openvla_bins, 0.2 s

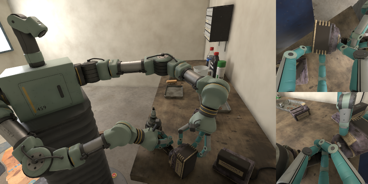R 140 226 661, 86 29 42, -1 83 -56, 11, tips 0 3 142, 6 -19 142, 18 0 137. L 222 219 590, -21 93 31, -93 -28 22, 46, tips 0 53 147, 31 -20 146, 2 2 140. Camera 596, -11 -88 -45

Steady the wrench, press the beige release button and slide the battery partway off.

128 128 128 128 128 128 48 128 121 134 137 133 139 120 133 139 128 128 128 128 128 128 54 128 128 128 128 128 128 128 127 129
